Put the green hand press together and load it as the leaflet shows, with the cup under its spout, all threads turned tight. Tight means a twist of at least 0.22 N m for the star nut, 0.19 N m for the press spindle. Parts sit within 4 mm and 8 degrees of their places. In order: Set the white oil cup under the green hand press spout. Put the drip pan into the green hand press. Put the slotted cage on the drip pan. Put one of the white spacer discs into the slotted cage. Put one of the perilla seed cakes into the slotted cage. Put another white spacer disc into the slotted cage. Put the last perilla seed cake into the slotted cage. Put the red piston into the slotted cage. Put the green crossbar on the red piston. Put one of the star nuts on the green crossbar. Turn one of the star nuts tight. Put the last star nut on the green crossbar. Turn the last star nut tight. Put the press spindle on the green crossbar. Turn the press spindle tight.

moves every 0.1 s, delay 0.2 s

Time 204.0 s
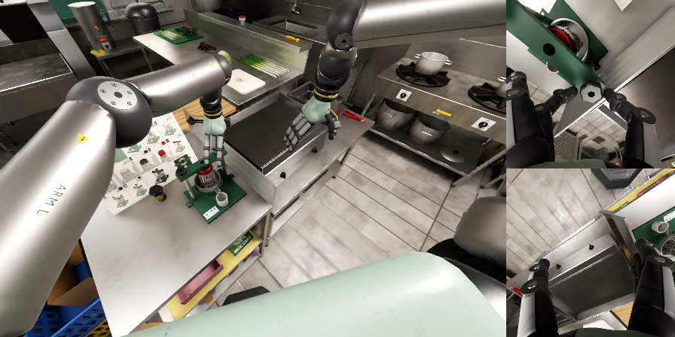C551 R547600359500600499403500477126t500425645i523574647m500574647r477574647e598505308 L468624380500600500492500600039t500529645i523402633m500472646r477401632e449540307

L499498497500443501500t500501500e505503501
L500499497500444501500i500496496r500497498e505502501
L499499497501444500500i500496496e504504499
L499499497501443500500i500496496r500496496e503505500
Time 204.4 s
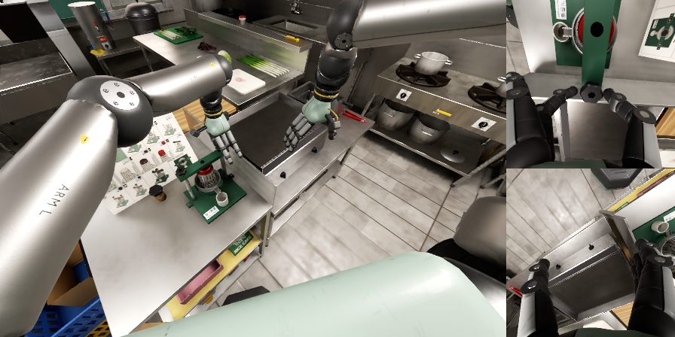C551 R547599359500600499403500477126t500425645i523574647m500574647r477574647e598505308 L468624380500600500419500558039t500529645i523402633m500472646r477401632e450539307

L498499497500442500500e505502499
L499499497500443500500r500498498e506502499
L498498498501444501500e505503500
L499499497500443500500i500496496e504503500
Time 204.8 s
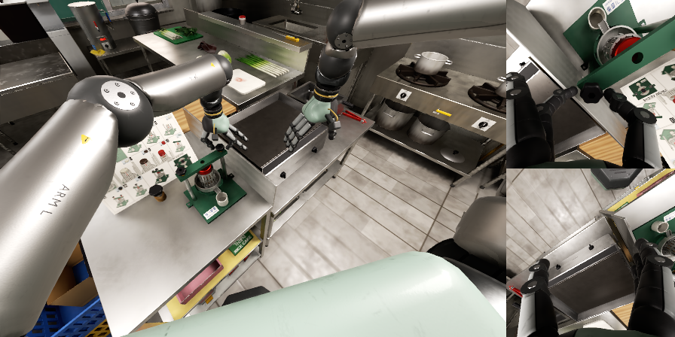C551 R547599359500600499403500477126t500425645i523574647m500574647r477574647e598505308 L468623380500600500403500475040t500530645i523402633m500472646r477398629e450539307

L499499497500442500500e505503500
L498499497500443500500e504504500
L498499497501444500500e502505500
L498500496501447501500t500499500m500501500e502503500
